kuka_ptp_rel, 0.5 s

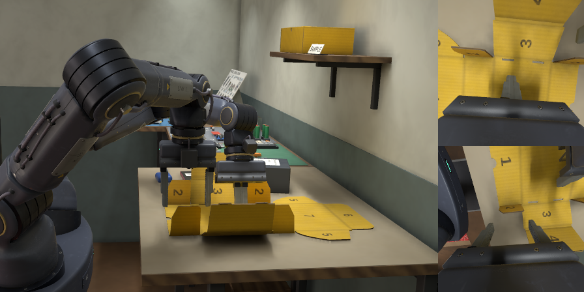R joints 26 35 72 108 -48 83 -27, 381 -105 88, 0 -1 -100, 100 -1 0, 76. L joints 13 61 63 83 -56 70 -33, 512 -25 27, 0 -34 -94, -100 0 0, 0. Torso joints 390. Base. Camera 288 -1143 404, 15 97 -19, 99 -14 3

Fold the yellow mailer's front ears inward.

R: PTP_REL {A1 -4.43, A2 6.08, A3 -4.51, A4 1.85, A5 -5.56, A6 -3.81, A7 4.83}
L: PTP_REL {A1 3.88, A2 0.73, A3 0.49, A4 2.07, A5 -1.49, A6 -0.95, A7 -1.51}
L: GRIP(0.1)
